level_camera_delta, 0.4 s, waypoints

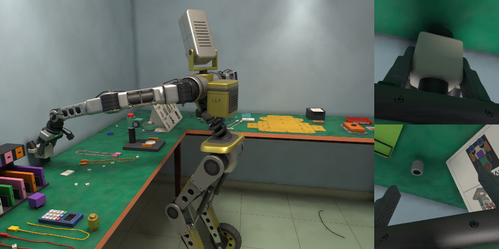R 13 399 2124, -15 87 47, -83 15 -53, 110. L -686 459 1251, -48 87 14, -27 0 -96, 58. Base. Camera 540, 0 26 97, 100 1 0

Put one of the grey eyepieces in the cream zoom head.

R524567556504528521500 L500497500500500501490 B500500500
